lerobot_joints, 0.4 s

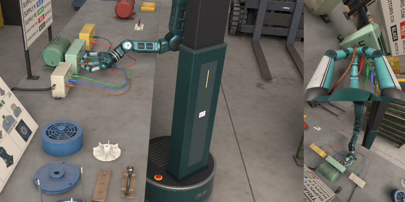R joints -69 -3 98 29 -40 42, 270 467 50, 62 74 -24, 74 -46 49, 6, tips 0 -11 151, 11 6 150, -9 5 151. Torso joints 712. Base. Camera -1281 1260 815, 67 -55 -49, -61 -79 5
{"j1.pos": -69.4, "j2.pos": -3.0, "j3.pos": 97.5, "j4.pos": 28.5, "j5.pos": -39.7, "j6.pos": 42.3, "grip.pos": 4, "thumb_x.pos": 0.0, "thumb_y.pos": -11.2, "thumb_z.pos": 151.1, "index_x.pos": 11.1, "index_y.pos": 6.4, "index_z.pos": 149.8, "middle_x.pos": -8.8, "middle_y.pos": 5.1, "middle_z.pos": 151.0, "t1.pos": 712.5, "forward.pos": 0.0, "left.pos": 0.0, "turn_left.pos": 0.0}

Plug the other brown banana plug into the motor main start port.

{"j1.pos": -69.6, "j2.pos": -3.6, "j3.pos": 98.4, "j4.pos": 28.2, "j5.pos": -39.5, "j6.pos": 42.7, "grip.pos": 2, "thumb_x.pos": 0.0, "thumb_y.pos": 5.8, "thumb_z.pos": 142.1, "index_x.pos": -7.7, "index_y.pos": -4.5, "index_z.pos": 138.2, "middle_x.pos": 11.2, "middle_y.pos": -6.9, "middle_z.pos": 137.1, "t1.pos": 712.6, "forward.pos": -0.1, "left.pos": 0.0, "turn_left.pos": 0.0}
